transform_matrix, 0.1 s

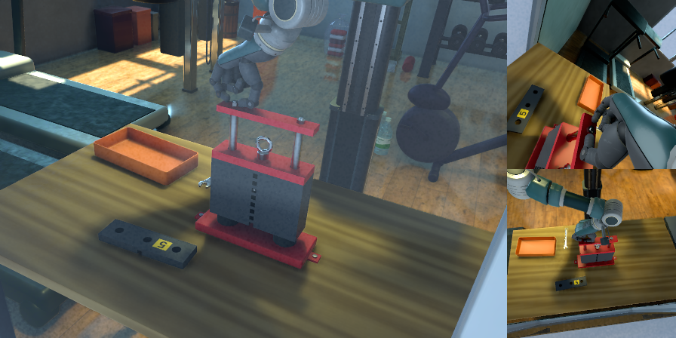R 475 -115 1076, 0 1 -100, -22 -98 -1, 11, tips 17 29 106, 17 66 108, 7 44 74, -10 40 65, -21 39 59. Base. Camera 1184 241 1395, -80 -35 -49, -44 90 7
matrix: 0.976 -0.217 -0.001 0.475 -0.217 -0.976 0.007 -0.115 -0.002 -0.006 -1.000 1.076; gripper: 0.011; thumb: 0.017 0.029 0.106; index: 0.017 0.066 0.108; middle: 0.007 0.044 0.074; ring: -0.010 0.040 0.065; little: -0.021 0.039 0.059
base: 0.000 0.000 0.000

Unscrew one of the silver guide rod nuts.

matrix: 0.744 -0.668 0.001 0.475 -0.668 -0.744 0.007 -0.114 -0.004 -0.006 -1.000 1.076; ring: -0.010 0.040 0.066; little: -0.021 0.039 0.060
